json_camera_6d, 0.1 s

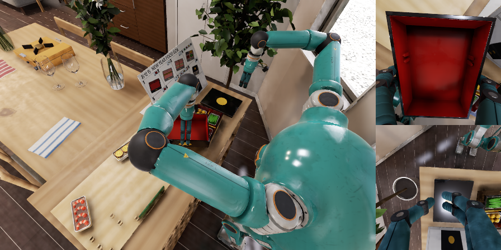R 296 -219 984, -4 61 79, -44 70 -56, 13, tips 0 -16 145, 12 15 147, -12 15 147. L -10 7 813, -5 61 79, 1 -79 61, 126, tips 0 81 141, 12 -82 141, -12 -82 141. Base. Camera 777, 4 -61 -79
{"right": {"position": [0.296, -0.219, 0.984], "rotation": [0.897, 0.369, -0.244, -0.440, 0.698, -0.565], "gripper": 0.013, "thumb": [0.000, -0.016, 0.145], "index": [0.012, 0.015, 0.147], "middle": [-0.012, 0.015, 0.147]}, "left": {"position": [-0.010, 0.007, 0.813], "rotation": [-0.999, -0.040, -0.031, 0.012, -0.791, 0.611], "gripper": 0.126, "thumb": [0.000, 0.081, 0.141], "index": [0.012, -0.082, 0.141], "middle": [-0.012, -0.082, 0.141]}, "base": [0.000, 0.000, 0.000]}

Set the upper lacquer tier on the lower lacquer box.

{"right": {"position": [0.296, -0.219, 0.984], "rotation": [0.897, 0.369, -0.243, -0.440, 0.698, -0.565], "gripper": 0.013, "thumb": [0.000, -0.016, 0.145], "index": [0.012, 0.015, 0.147], "middle": [-0.012, 0.015, 0.147]}, "left": {"position": [0.013, -0.013, 0.825], "rotation": [-0.964, 0.185, -0.192, -0.263, -0.771, 0.580], "gripper": 0.126, "thumb": [0.000, 0.059, 0.149], "index": [0.012, -0.064, 0.148], "middle": [-0.012, -0.065, 0.148]}, "base": [0.000, 0.000, 0.000]}
